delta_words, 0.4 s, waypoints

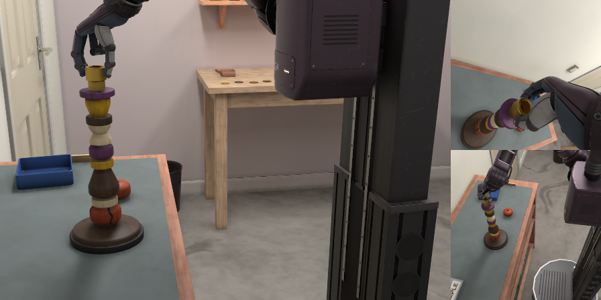R -223 165 978, 0 100 0, -90 0 44, 33, tips 13 17 105, 21 62 105, 5 62 106, -8 34 55, -18 33 50. Base. Camera 1359, 0 30 95, 100 0 0

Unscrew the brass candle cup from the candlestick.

R down 1 ccw 18 close 17t501516496i499491499m500491497r500500498l500500500 B500500500
